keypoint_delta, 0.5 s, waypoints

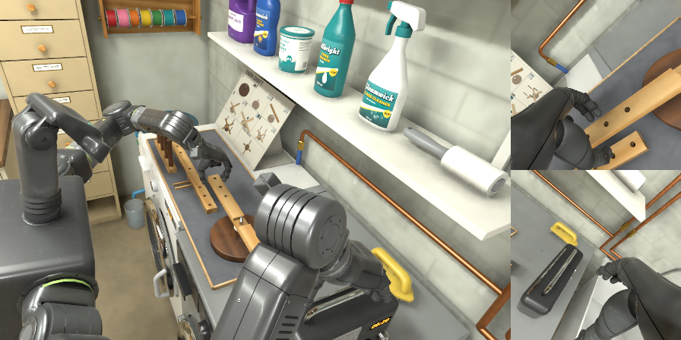R 150 429 310, 0 100 0, 90 0 44, 96, tips 15 -12 123, 21 106 124, 4 106 125, -13 107 122, -28 104 102. L -80 639 867, -2 100 5, -90 0 -43, 47, tips 15 -15 124, 24 -77 125, 6 -78 126, -10 -40 66, -21 -40 59. Base. Camera 762, 4 57 82, 100 -8 0

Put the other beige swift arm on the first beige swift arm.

R500500501500500499500500499 L421511626506501491506500492t500501500i500500500m500500500r500500500l500500500 B500500500
